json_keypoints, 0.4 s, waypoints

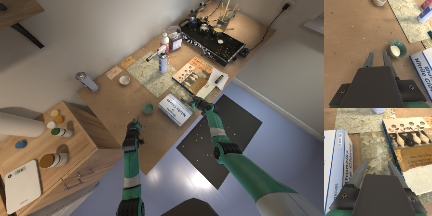R 503 -347 27, 75 7 -66, 10 -100 0, 60. L 501 48 57, 70 -21 -68, 6 -93 36, 28. Base. Camera 250 -24 755, 33 -15 -93, -43 -91 0
{"right": {"points": [413.5, -356.1, 105.7, 499.5, -307.4, 26.8, 507.2, -387.0, 26.6]}, "left": {"points": [417.1, 73.3, 138.4, 502.6, 25.4, 65.2, 499.7, 69.8, 48.3]}, "base": [0.0, 0.0, 0.000]}

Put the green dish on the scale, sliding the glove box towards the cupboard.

{"right": {"points": [413.7, -356.3, 105.7, 499.7, -307.5, 26.9, 507.4, -387.1, 26.6]}, "left": {"points": [454.4, 22.8, 138.3, 536.1, -31.7, 65.4, 536.8, 12.8, 48.5]}, "base": [0.0, 0.1, 0.000]}
